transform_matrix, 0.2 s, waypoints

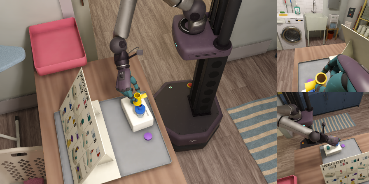R 402 400 228, -46 25 -85, 43 90 4, 14, tips 17 27 124, 15 67 125, 6 45 62, -10 43 56, -22 41 51. Base. Camera 488 1184 1345, -7 -58 -81, -99 13 -1
matrix: -0.780 0.428 -0.456 0.402 0.348 0.903 0.253 0.400 0.520 0.038 -0.854 0.228; gripper: 0.014; thumb: 0.017 0.027 0.124; index: 0.015 0.067 0.125; middle: 0.006 0.045 0.062; ring: -0.010 0.043 0.056; little: -0.022 0.041 0.051
base: 0.000 0.000 0.000

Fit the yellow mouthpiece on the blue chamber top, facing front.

matrix: -0.779 0.433 -0.453 0.391 0.349 0.900 0.261 0.404 0.521 0.046 -0.852 0.219; gripper: 0.000; thumb: 0.018 0.041 0.120; index: 0.017 0.053 0.121; little: -0.021 0.041 0.051
